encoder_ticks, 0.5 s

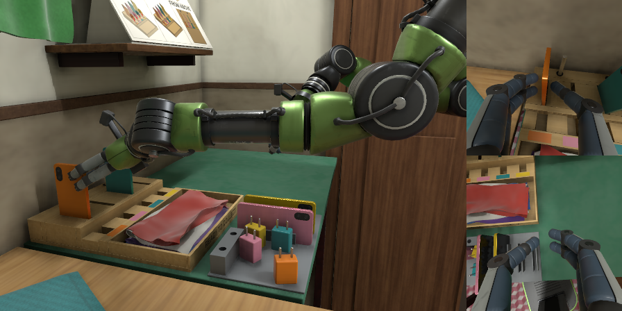R joints -13 -26 136 24 -65 105, 415 -137 157, 52 -14 -84, -26 -97 0, 15, tips 0 -16 146, 12 15 147, -12 15 147. L joints -7 27 62 58 -51 38, 797 56 135, 85 -13 -51, -19 -98 -6, 19, tips 0 19 145, 12 -18 147, -12 -17 147. Torso joints 678. Base. Camera 467 710 350, 6 -97 -25, -100 -6 -1
1898,1749,3593,2322,1306,3241,15,0,-16,146,12,15,147,-12,15,147,1969,2350,2751,2712,1466,2479,19,0,19,145,12,-18,147,-12,-17,147,678,0,0,2048

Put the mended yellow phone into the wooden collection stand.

1701,1805,3536,2164,1362,3440,15,0,-17,146,12,15,147,-12,15,147,2002,2190,3019,2705,1389,2496,23,0,21,146,12,-20,147,-12,-19,147,678,0,0,2048
